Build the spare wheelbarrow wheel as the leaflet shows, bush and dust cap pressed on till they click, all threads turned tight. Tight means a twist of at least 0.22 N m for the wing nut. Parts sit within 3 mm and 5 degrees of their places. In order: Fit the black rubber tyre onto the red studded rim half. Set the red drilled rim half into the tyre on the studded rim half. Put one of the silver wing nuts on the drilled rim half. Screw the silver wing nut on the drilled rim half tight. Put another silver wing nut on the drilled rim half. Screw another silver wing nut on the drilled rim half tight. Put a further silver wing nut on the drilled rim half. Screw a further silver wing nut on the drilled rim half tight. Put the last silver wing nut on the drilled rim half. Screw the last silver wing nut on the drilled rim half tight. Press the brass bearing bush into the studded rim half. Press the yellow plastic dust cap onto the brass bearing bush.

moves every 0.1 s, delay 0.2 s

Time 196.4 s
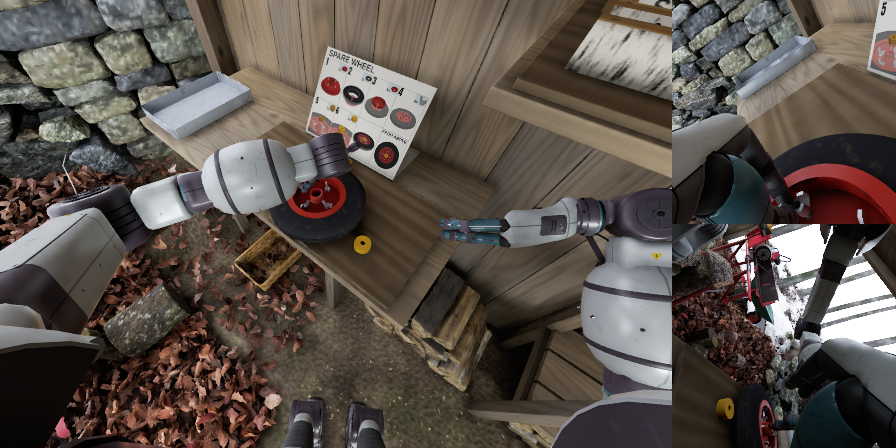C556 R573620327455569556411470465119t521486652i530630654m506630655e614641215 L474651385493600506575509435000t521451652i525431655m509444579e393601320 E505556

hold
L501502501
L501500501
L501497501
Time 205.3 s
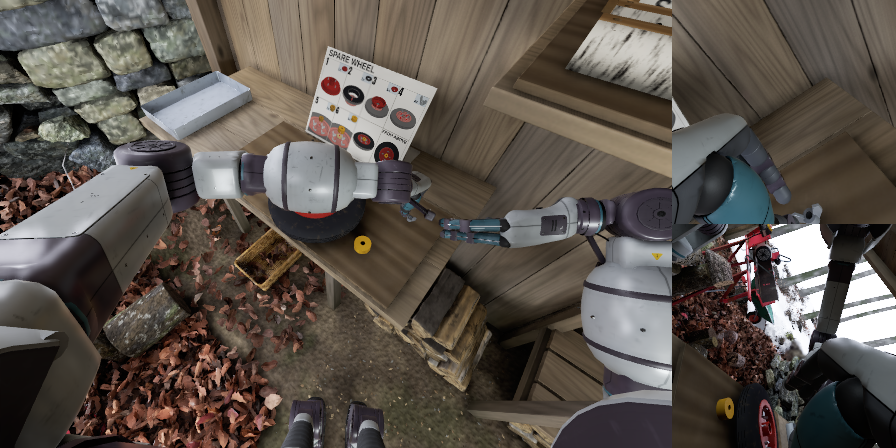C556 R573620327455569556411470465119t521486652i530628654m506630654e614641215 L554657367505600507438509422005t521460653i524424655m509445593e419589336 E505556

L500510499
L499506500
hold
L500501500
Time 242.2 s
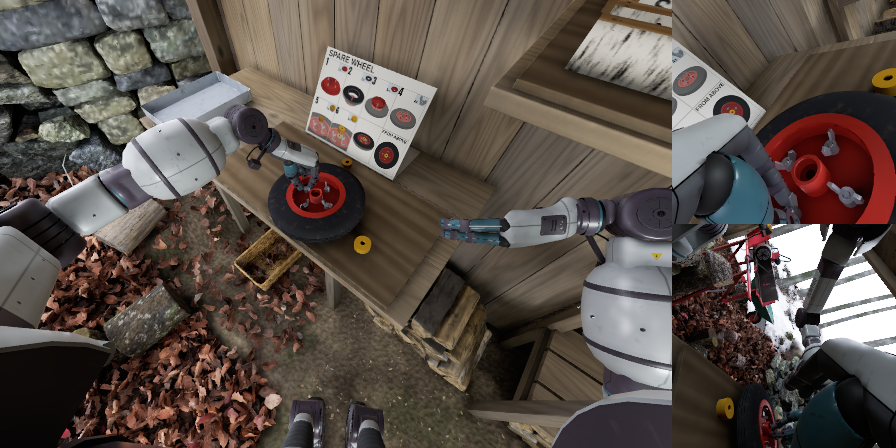C556 R573620327455569556411470465119t521486652i530628654m506630654e614641215 L477653388500600500401500485000t522456654i524426656m509446593e372595307 E505556

L501499499500510500500t496496498
Li501509498
Li501509498
Lt494494498
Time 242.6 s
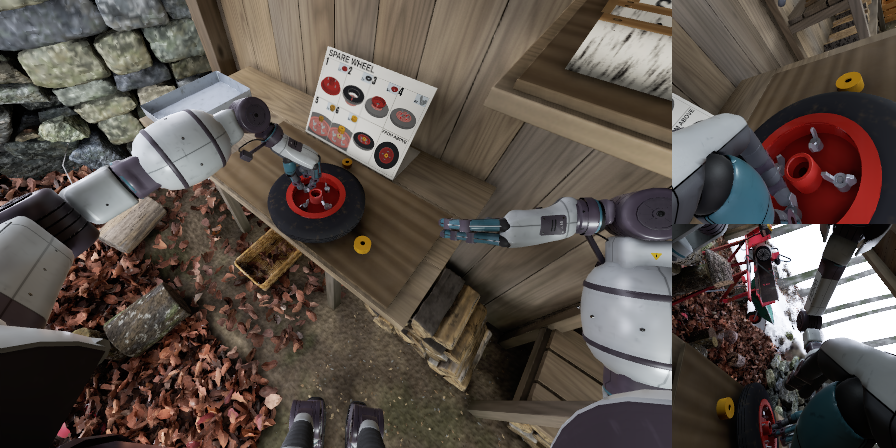C556 R573620327455569556411470465119t521486652i530628654m506630654e614641215 L477653388501600501400501503001t523457654i524426656m509446593e375594310 E505556

Li501510497
hold
L499499499500506500500t494493497
L499499498500513501500i502510496
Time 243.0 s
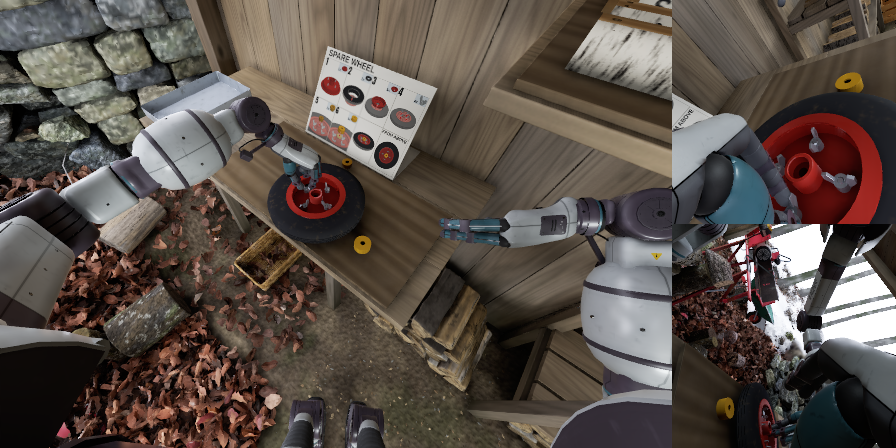C556 R573620327455569556411470465119t521486652i530628654m506630654e614641215 L477653387500600500400500503000t523457654i524427656m509446593e375594310 E505556

L500499499500518501500t494493497i502511496
L501499499499519500500
L500499499499513500500t493492497i502512496
Li502513496
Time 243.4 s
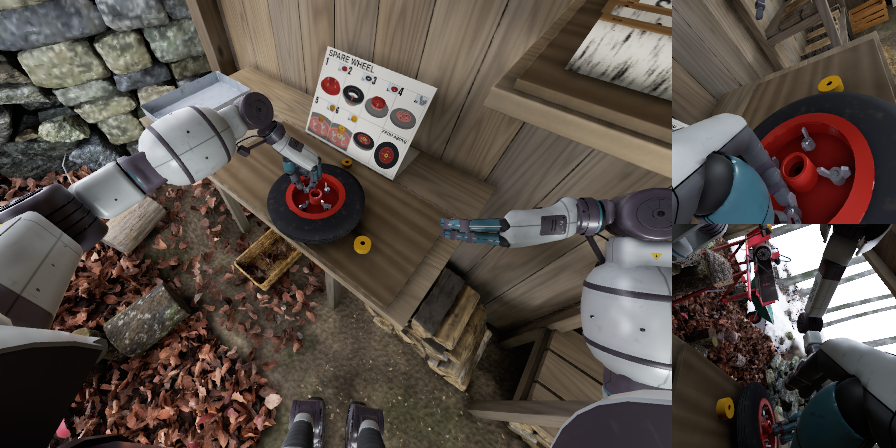C556 R573620327455569556411470465119t521486652i530628654m506630654e614641215 L477653387500600501402500520001t523457653i524426655m509446593e378594312 E505556

Lt490491497
L500499499500502500500i502514496
L500499499t489491497
Li502515495
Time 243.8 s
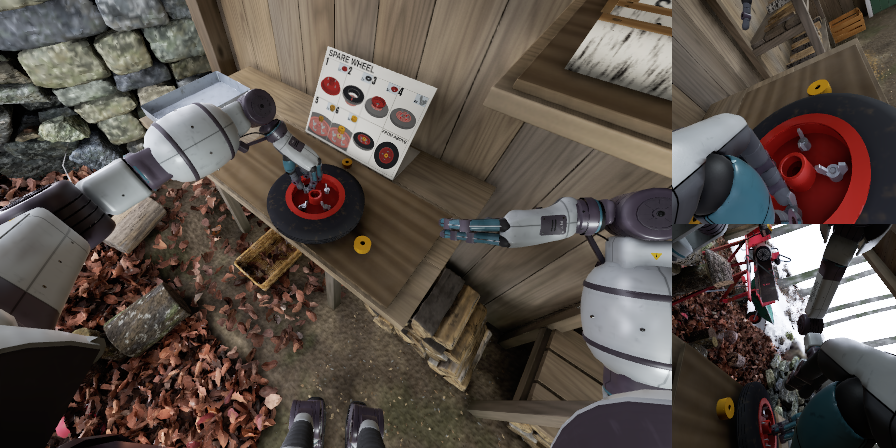C556 R573620327455569556411470465119t521486652i530628654m506630654e614641215 L477653387500600500404500528000t524457653i524426656m509446593e380594315 E505556

Lt488490497i503515495
Li503516495
Lt488490496
Lt488490496i503517495
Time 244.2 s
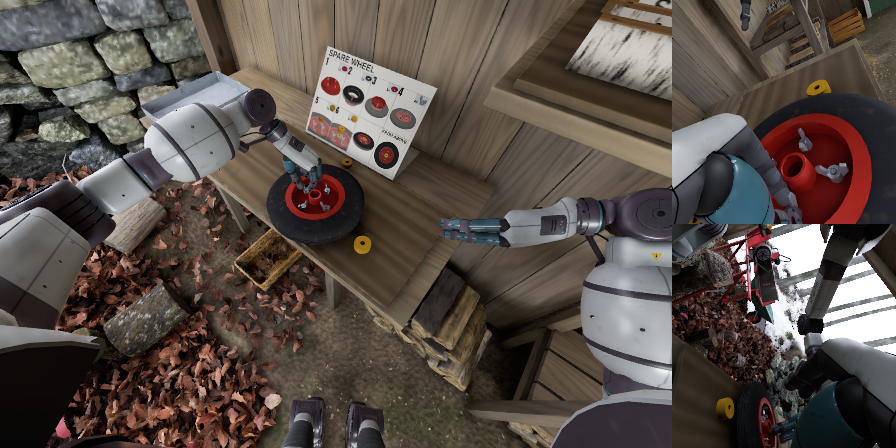C556 R573620327455569556411470465119t521486652i530628654m506630654e614641215 L477653387500600500404500528000t524457654i524426656m509446593e380594315 E505556

Lt487489495i503517494
Li503518494
hold
Lt487489495i503519493
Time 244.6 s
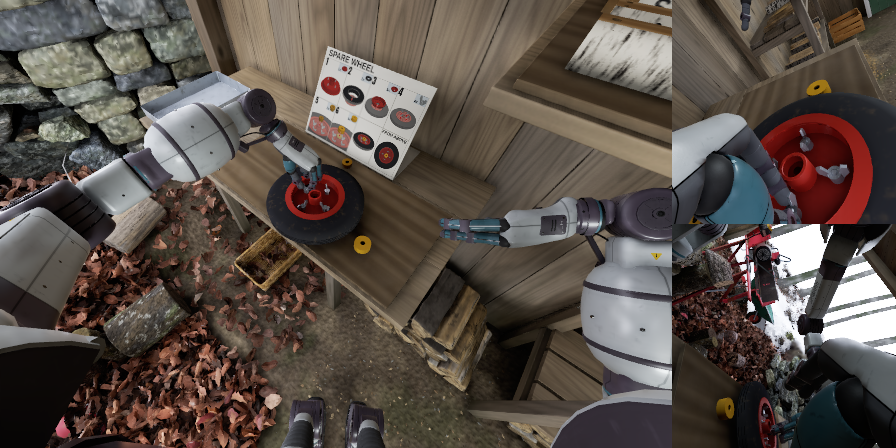C556 R573620327455569556411470465119t521486652i530628654m506630654e614641215 L477653387500600500404500528000t523456654i524426656m509446593e380594315 E505556

hold
Lt487488495
Li503519493
Li503520493
